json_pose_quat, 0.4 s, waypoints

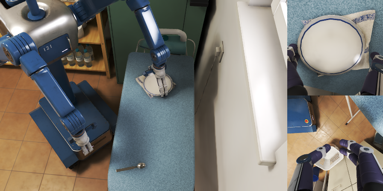R 616 -154 932, 0 0 -100, 100 0 0, 20, tips 0 -19 145, 12 18 146, -12 18 147. L 533 342 901, -6 2 -100, -95 29 6, 126, tips 0 91 135, 12 -90 136, -12 -90 136. Camera 1171 -270 2063, -44 36 -82, 64 77 0
{"right": {"position": [0.616, -0.154, 0.932], "rotation": [0.000, -0.708, -0.707, 0.000], "gripper": 0.020, "thumb": [0.000, -0.019, 0.145], "index": [0.012, 0.018, 0.146], "middle": [-0.012, 0.018, 0.147]}, "left": {"position": [0.533, 0.342, 0.901], "rotation": [0.018, 0.593, -0.804, -0.025], "gripper": 0.126, "thumb": [0.000, 0.091, 0.135], "index": [0.012, -0.090, 0.136], "middle": [-0.012, -0.090, 0.136]}}

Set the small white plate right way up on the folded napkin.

{"right": {"position": [0.615, -0.155, 0.932], "rotation": [0.005, -0.707, -0.708, -0.004], "gripper": 0.021, "thumb": [0.000, -0.020, 0.145], "middle": [-0.012, 0.018, 0.146]}, "left": {"position": [0.515, 0.349, 0.901], "rotation": [0.020, 0.593, -0.805, -0.025]}}
